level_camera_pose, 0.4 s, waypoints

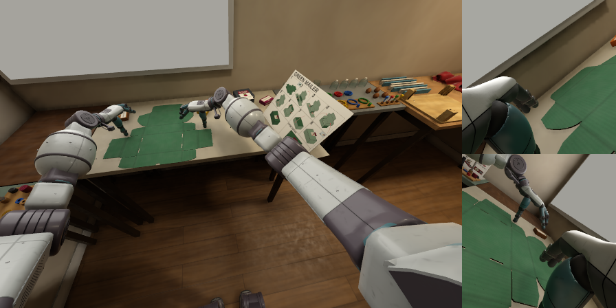R -222 572 734, -36 92 16, -91 -38 15, 119, tips 21 -14 152, 30 130 154, 6 130 155. L -594 568 716, 2 90 43, -10 43 -90, 119, tips 21 14 152, 30 -130 154, 6 -130 154. Base. Head -10 50. Camera 617, 0 77 64, 100 0 0
R445643433464592516409462515119t500500500i500500500m500500500 L351642429502590543490543410119t500500500i500500500m500500500 B500500500 E500500

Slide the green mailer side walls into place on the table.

R446644426464592517409462514119t502500500 L354643420501590543490542410119 E503500
